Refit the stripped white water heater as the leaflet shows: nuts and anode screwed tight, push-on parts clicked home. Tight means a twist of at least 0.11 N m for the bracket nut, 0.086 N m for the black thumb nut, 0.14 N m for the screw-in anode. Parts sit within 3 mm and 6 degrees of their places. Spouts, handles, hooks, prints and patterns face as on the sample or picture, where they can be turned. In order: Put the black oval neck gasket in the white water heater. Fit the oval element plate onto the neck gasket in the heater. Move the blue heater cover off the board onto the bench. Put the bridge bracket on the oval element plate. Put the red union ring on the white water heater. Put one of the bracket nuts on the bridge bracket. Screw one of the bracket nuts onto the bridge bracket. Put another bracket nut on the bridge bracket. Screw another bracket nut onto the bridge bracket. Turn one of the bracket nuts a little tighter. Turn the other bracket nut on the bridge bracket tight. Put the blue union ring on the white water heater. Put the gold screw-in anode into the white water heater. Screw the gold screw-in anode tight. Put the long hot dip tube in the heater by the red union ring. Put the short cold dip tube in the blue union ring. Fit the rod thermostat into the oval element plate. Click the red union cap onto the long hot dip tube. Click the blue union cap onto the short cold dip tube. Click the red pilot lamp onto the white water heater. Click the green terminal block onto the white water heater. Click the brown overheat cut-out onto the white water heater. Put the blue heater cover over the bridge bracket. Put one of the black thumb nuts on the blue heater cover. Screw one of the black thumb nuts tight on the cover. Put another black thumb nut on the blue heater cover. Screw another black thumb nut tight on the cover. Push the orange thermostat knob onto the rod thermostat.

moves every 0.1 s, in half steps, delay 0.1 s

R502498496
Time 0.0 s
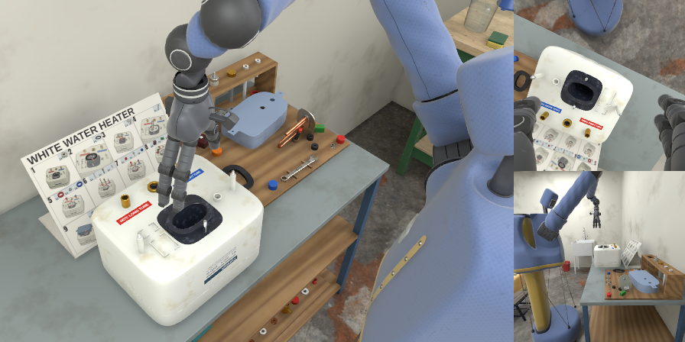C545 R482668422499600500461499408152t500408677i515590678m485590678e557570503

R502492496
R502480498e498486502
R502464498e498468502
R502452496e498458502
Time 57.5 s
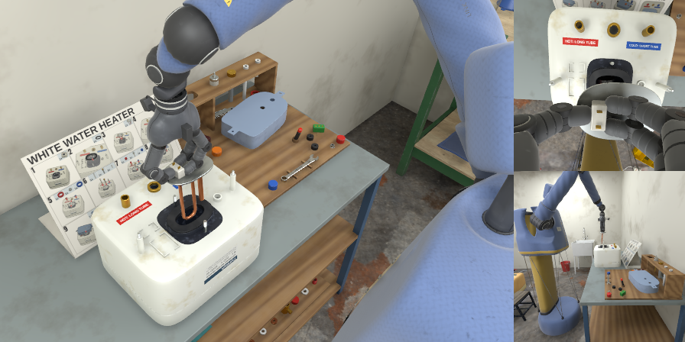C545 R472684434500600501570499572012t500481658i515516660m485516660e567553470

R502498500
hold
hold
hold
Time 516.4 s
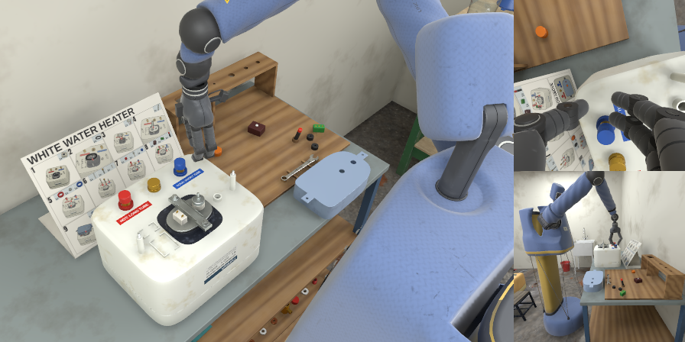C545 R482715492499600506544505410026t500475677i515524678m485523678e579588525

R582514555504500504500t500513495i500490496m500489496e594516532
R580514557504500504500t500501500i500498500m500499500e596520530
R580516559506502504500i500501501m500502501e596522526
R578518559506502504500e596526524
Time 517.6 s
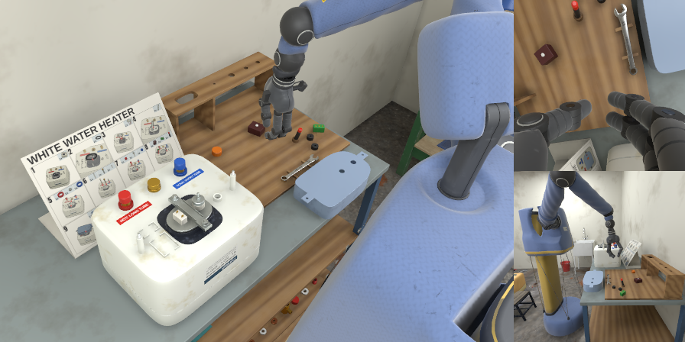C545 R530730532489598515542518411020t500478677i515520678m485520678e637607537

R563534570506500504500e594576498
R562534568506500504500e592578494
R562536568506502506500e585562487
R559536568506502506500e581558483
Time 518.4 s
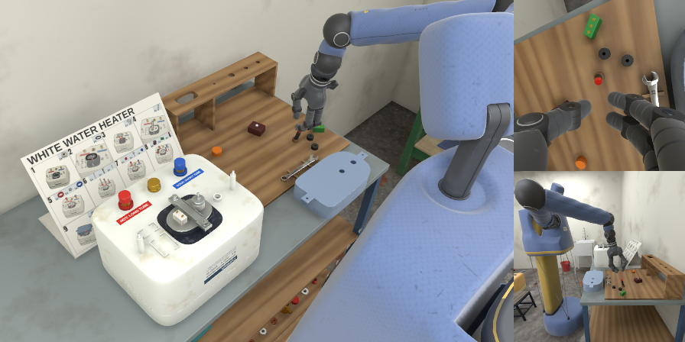C545 R556746563483597520541525412020t500478677i515520678m485520678e672633533

R500514506
hold
R500496496
R500496496502500500500
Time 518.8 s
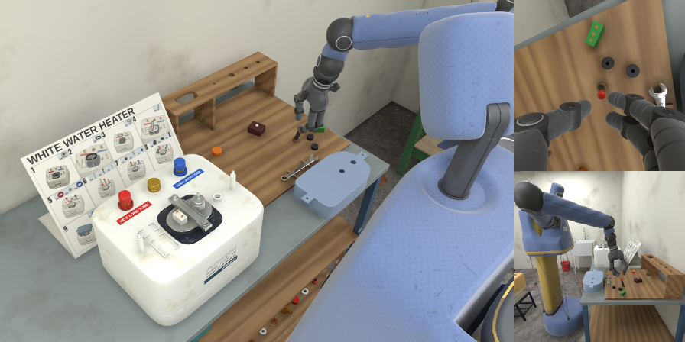C545 R557750566483596521541526412020t500478677i515520678m485520678e673635533

hold
hold
hold
hold
hold
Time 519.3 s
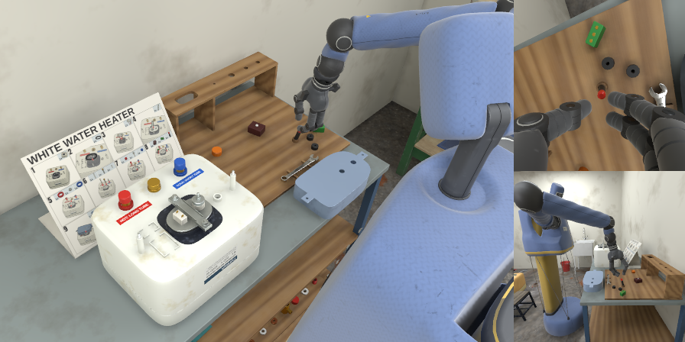C545 R557750566483596521541527413020t500478677i515520678m485520678e673635533

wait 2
R498510500498500500500
R494524504496500498500
R494530506496500498500
R494528504496500498500
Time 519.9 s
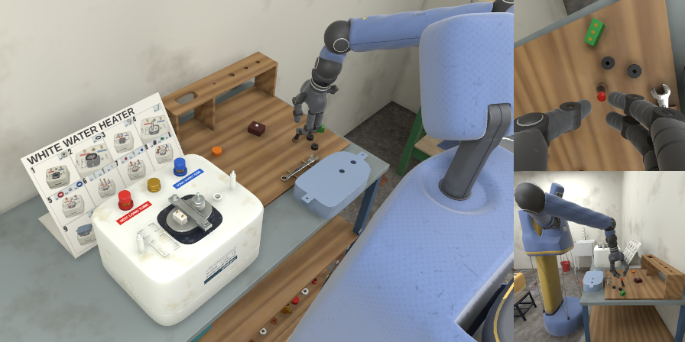C545 R556754567484597519541525412020t500478677i515520678m485520678e672636534

R496526502498500500500
R496520500
R500510498
hold
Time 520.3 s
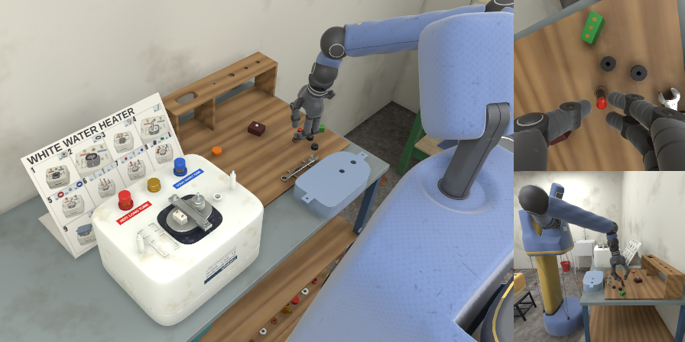C545 R556760568484597518541523412020t500478677i515520678m485520678e669638535

hold
Rt500504500i500496500m500496500
Rt500505500m500495500
Rt500505500i500495500m500495500
Rt500505500i500495500m500495500
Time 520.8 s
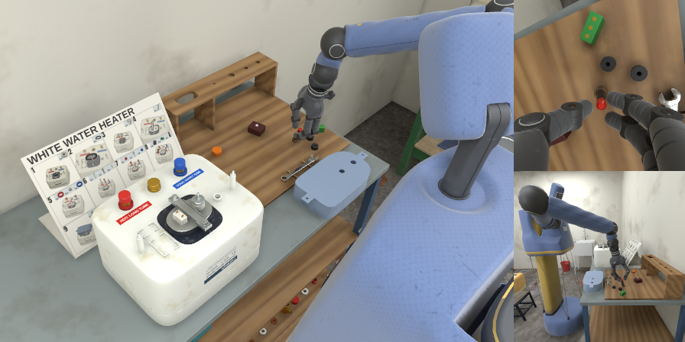C545 R556760568484597518541523412014t500481677i515518678m485518678e669638535

Rt500505500i500495500m500495500
Rt500505500i500495500m500495500
Rt500499500i500501500m500495500
Rm500495500
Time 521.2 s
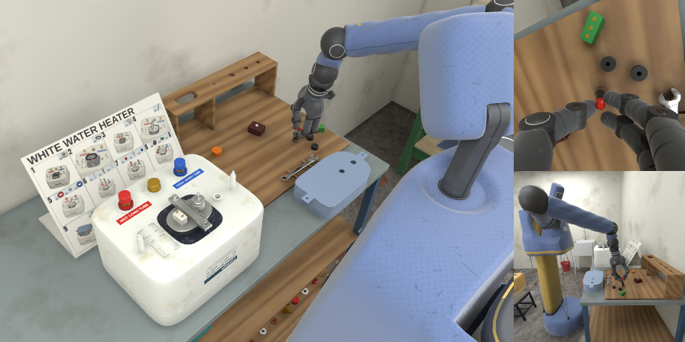C545 R556759568484597518541523412006t500485677i515515679m485512678e669638535

Rt500505498i500495498m500498499
Rt500510497i500492498m500497498
Rt500512496i500490497m500496497
hold
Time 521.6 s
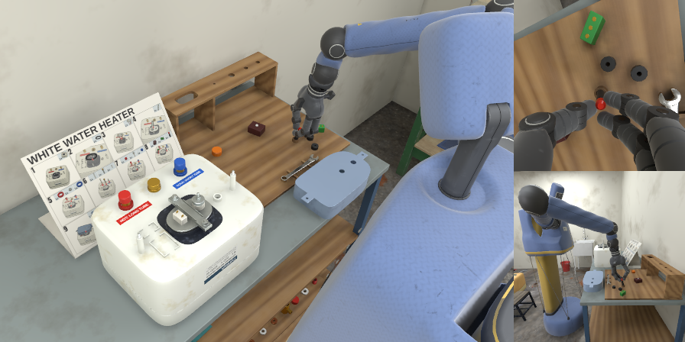C545 R556760568484597518541523412001t500487676i515515679m485507677e669638535

Ri500489496m500497499
hold
hold
hold
R500478496
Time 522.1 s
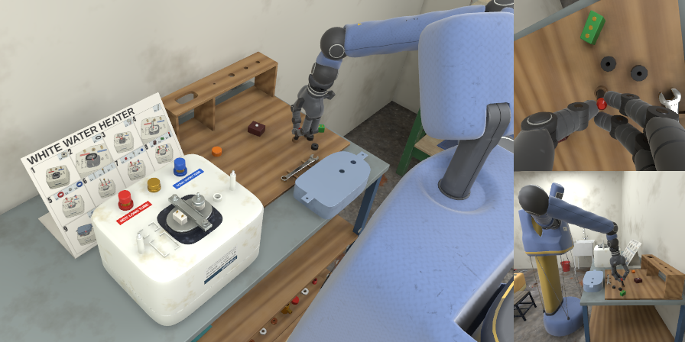C545 R556760568484597518541523412000t500488676i515515679m485504676e669638535

R497458492
R494446472e504480496
R489444449498500498500
R481442427498500496500
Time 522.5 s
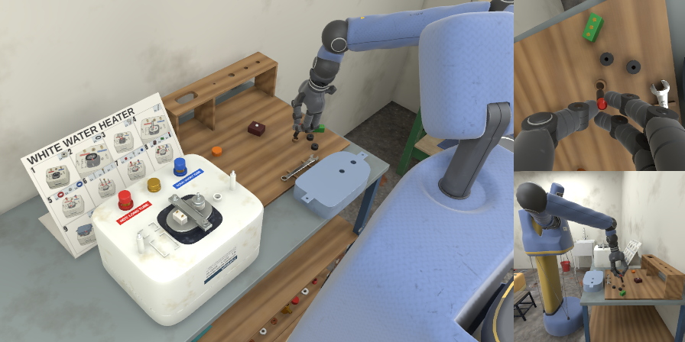C545 R555750563484597518541523412000t500488676i515515679m485504676e670634534

R476444413496500496500
R476444407496500496500
R478444405496500496500e474464504
R476442405496498496500
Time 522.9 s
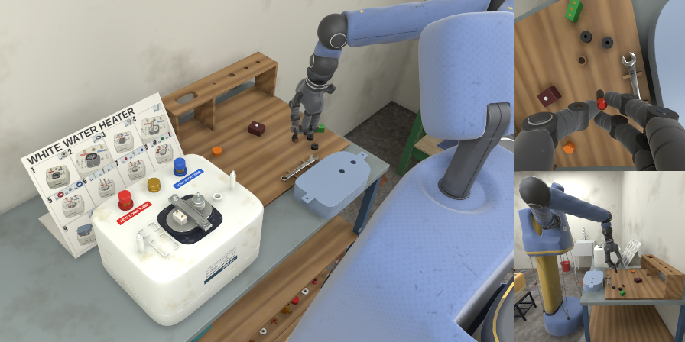C545 R551740546486598516541521411000t500488676i515515679m485504676e667630535

R476442405496498496500
R476442405494500496500
R476442405494500496500
R476444405496500496500t500507497i500488495e452454503
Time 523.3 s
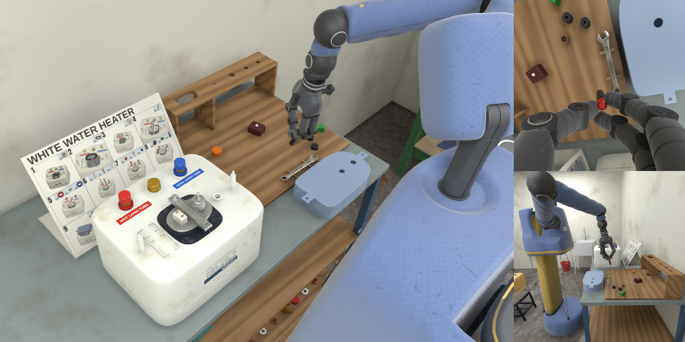C545 R546728526487598513542517411000t500488676i515515679m485504676e659621536

R476444405496500496500e450450501
R476444403494500494500e448452501
R474444403e444452498
R472448404494500496500e439448494
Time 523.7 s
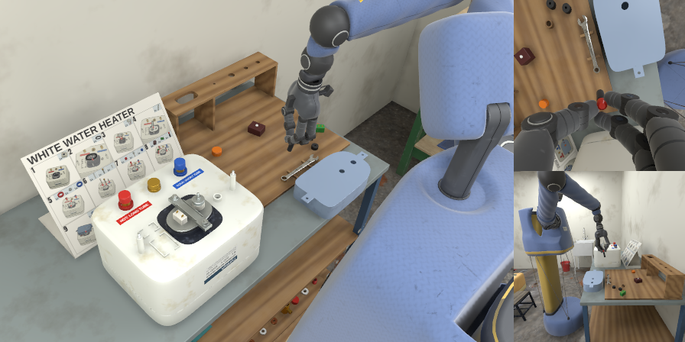C545 R541716506490599511542514411000t500488676i515515679m485504676e647610536

R470450402494500496500e435444492
R468452400494498496500e430416476
R464458400494498496500e427390457
R459464398494500496500e421404457
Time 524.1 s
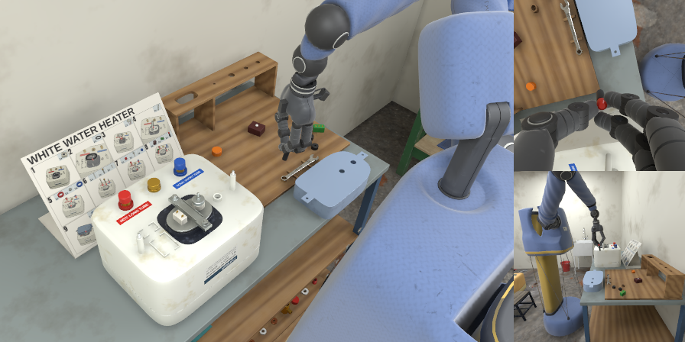C545 R535706486492599508543511410000t500488676i515515679m485504676e631594533

R455470399e416440469
R448482403494500498500e406464478
R438492410494500496500e395476481
R421496423494498496500e389488481
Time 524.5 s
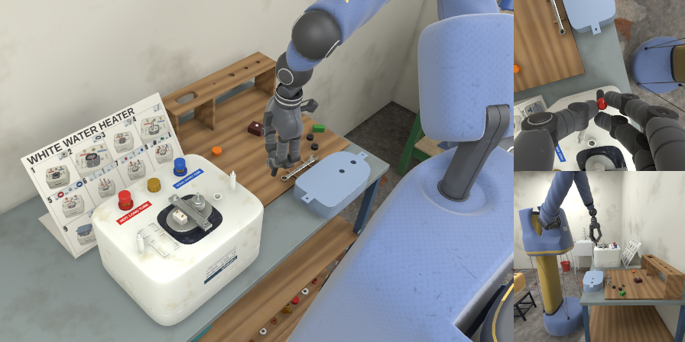C545 R525701465495600506543507410000t500488676i515515679m485504676e611577524

R408500438494498496500e393498481
R397500462494500498500e407506484
R395498485494500498500e421510487
R398498499
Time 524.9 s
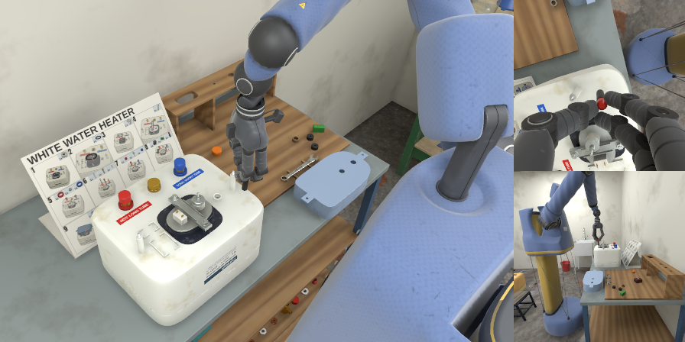C545 R505701455498600502543503410000t500488676i515515679m485504676e586574518

R408504504496500500500
R442516502
R474526500
R494518496
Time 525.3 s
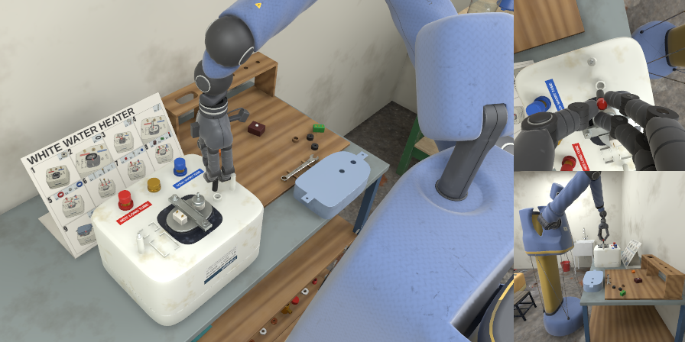C545 R489704456499600500544500410000t500488676i515515679m485504676e572577516

R502506496
hold
hold
R504510500499500492500
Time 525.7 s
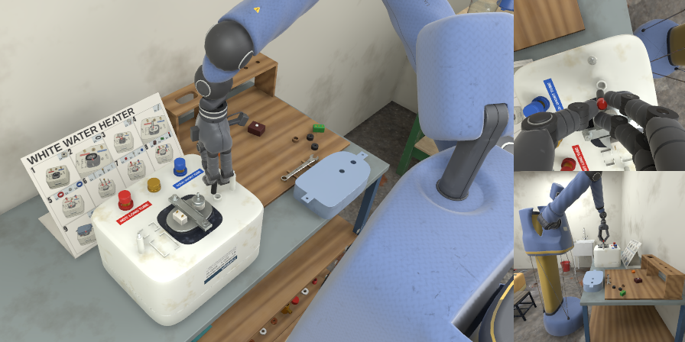C545 R489706456498600500544500410000t500488676i515515679m485504676e570579517

R508520501499500486500
R506516500499500490500
hold
hold
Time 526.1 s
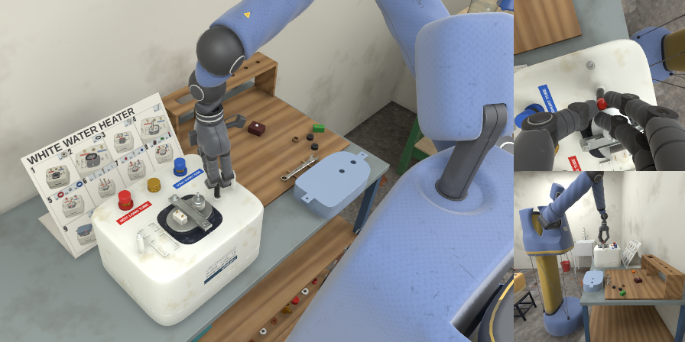C545 R490709456505600499543497410000t500488676i515515679m485504676e567581516

Ri500487495
hold
hold
R498500498
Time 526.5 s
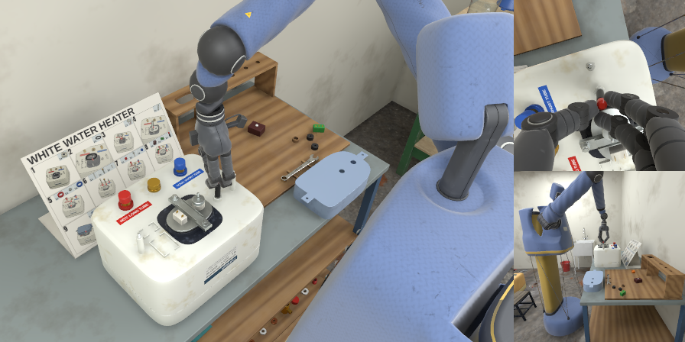C545 R490709456505600499543497410000t500488676i515515679m485504676e567581516

Re500498498
hold
hold
hold
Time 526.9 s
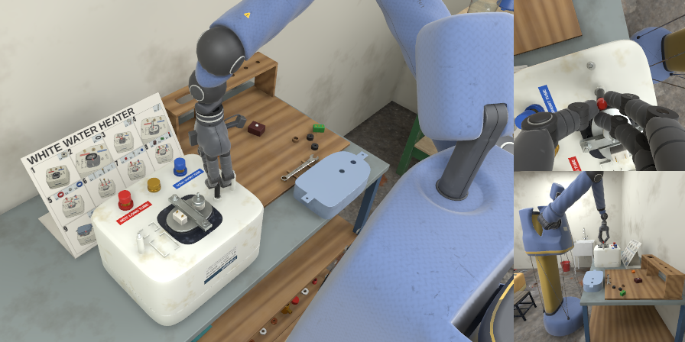C545 R490709456505600499543497410000t500488676i515515679m485504676e567580516

hold
R500500498
R502504498
R502508496
R500508496
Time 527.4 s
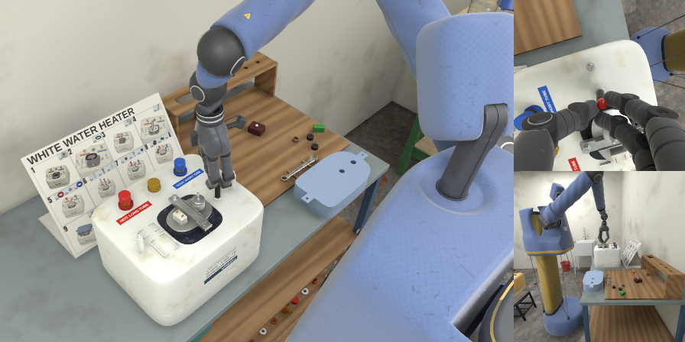C545 R490710457505600499543497410000t500488676i515515679m485504676e567580516

R500508496
R500508496
R500508496
R500508498
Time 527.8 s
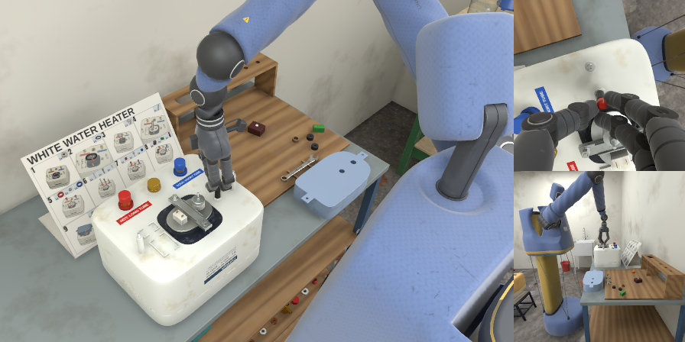C545 R490712456505600499543497410000t500488676i515515679m485504676e566582516

R500498496
hold
hold
R500498498
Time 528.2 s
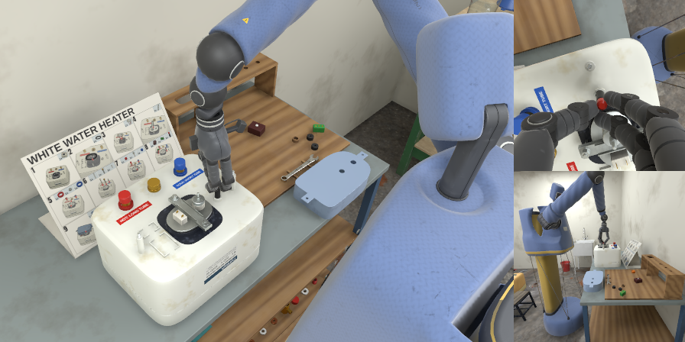C545 R490712456505600499543497410000t500488676i515515679m485504676e566582516

hold
hold
R500502496t500506498
R500508496t500513494i500481491m500494497
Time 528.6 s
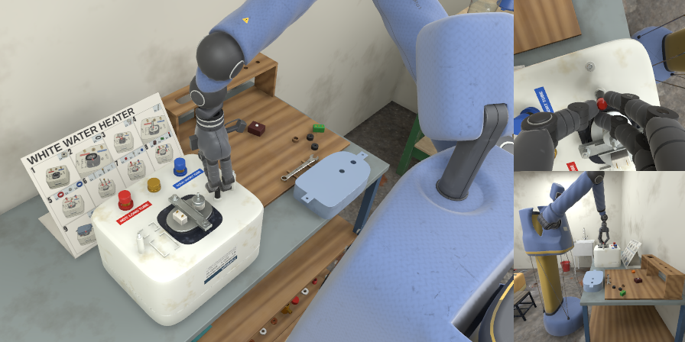C545 R490713456505600499543497410000t500488676i515515678m485504676e566582517

R500510498t500522489i500474488m500488494
R500512498t500524488i500473487m500487493
R502512498
R502512498
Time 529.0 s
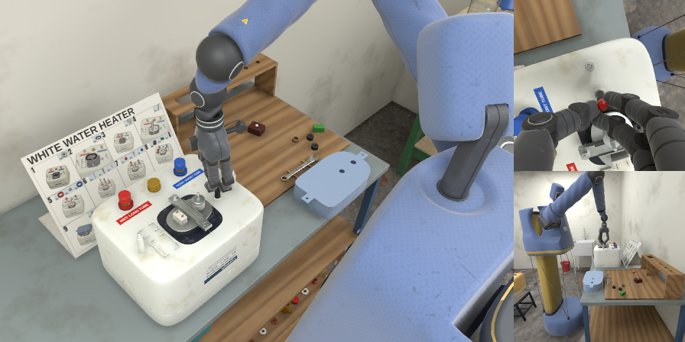C545 R490713456505600499543497410000t500490675i515515678m485500674e565583517

Rt500525486i500476490
R500512496
hold
hold
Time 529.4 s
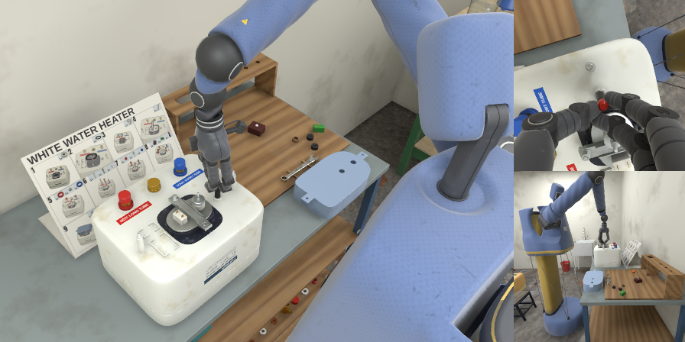C545 R490713457505600499543497410000t500490675i515515678m485500674e565583517

R502504496
R502498496t500519491i500481493m500492496
Rt500506497i500493498m500497499
Rt500499500i500501500m500501500
Rt500498500i500502500m500502500
